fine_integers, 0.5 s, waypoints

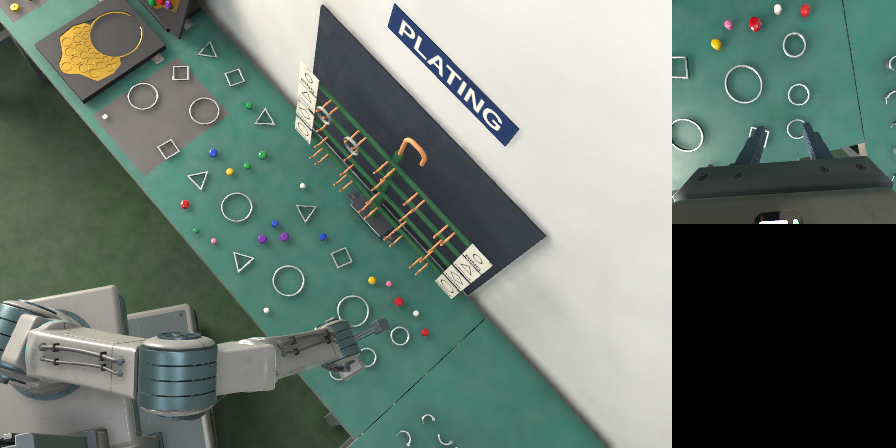R -34 -536 70, 3 -16 -99, -94 -33 2, 52. Base. Camera -181 -359 1485, 28 -15 -95, -21 -97 9
-3385,-53610,6951,24712,-17436,1834,5250,0,0,0

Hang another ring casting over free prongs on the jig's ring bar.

-5730,-53059,4749,25742,-18038,51,5250,-13,-1,2
